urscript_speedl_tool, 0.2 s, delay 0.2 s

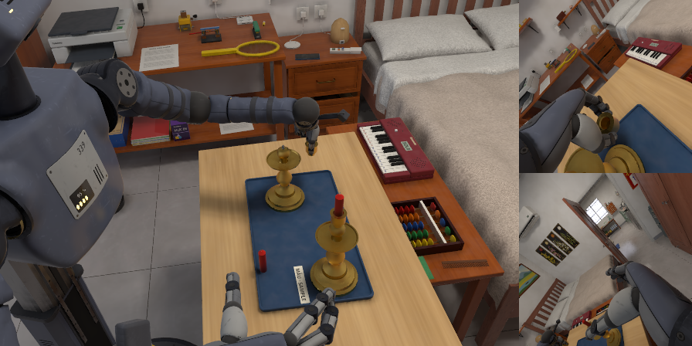R -5 449 314, 26 19 95, 96 2 -27, 96, tips 15 -12 123, 21 106 124, 4 106 125, -13 107 122, -28 104 102. L 109 831 1107, 0 100 1, -10 1 -99, 28, tips 16 -23 124, 24 -66 126, 6 -67 125, -10 -42 57, -22 -41 51. Camera 1005, -4 64 76, 100 6 0

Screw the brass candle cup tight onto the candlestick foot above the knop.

speedl(in_tool([0.000, 0.000, 0.000, 0.00, 0.00, 0.00]), a=5) # right
rq_move(0) # right
set_thumb([0.000, 0.000, 0.000]) # right
set_index([0.000, 0.000, 0.000]) # right
set_middle([0.000, 0.000, 0.000]) # right
set_ring([0.000, 0.000, 0.000]) # right
set_little([0.000, 0.000, 0.000]) # right
speedl(in_tool([-0.099, 0.100, -0.152, 0.00, -0.04, 0.66]), a=5) # left
rq_move(220) # left
set_thumb([0.000, 0.000, 0.000]) # left
set_index([0.000, 0.000, 0.000]) # left
set_middle([0.000, 0.000, 0.000]) # left
set_ring([0.000, 0.000, 0.000]) # left
set_little([0.000, 0.000, 0.000]) # left
